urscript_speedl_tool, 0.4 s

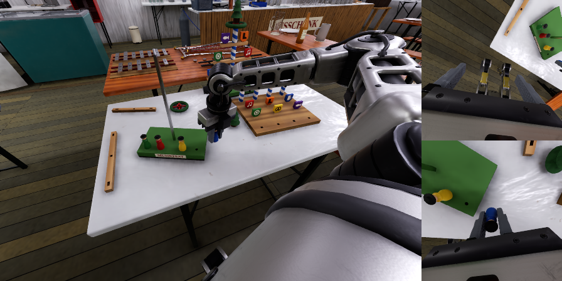R 15 373 390, -5 100 7, 80 0 60, 24. L -306 96 120, 0 100 0, 79 0 61, 110. Base. Head -38 45. Camera 451, 0 71 71, 100 0 0

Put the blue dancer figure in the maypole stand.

speedl(in_tool([0.023, -0.107, 0.000, -0.01, 0.00, -0.13]), a=5) # right
rq_move(221) # right
speedl(in_tool([0.000, 0.000, 0.000, 0.00, 0.00, 0.00]), a=5) # left
rq_move(0) # left
set_base([0.000, 0.000, 0.000])
set_head([0.00, 0.00])
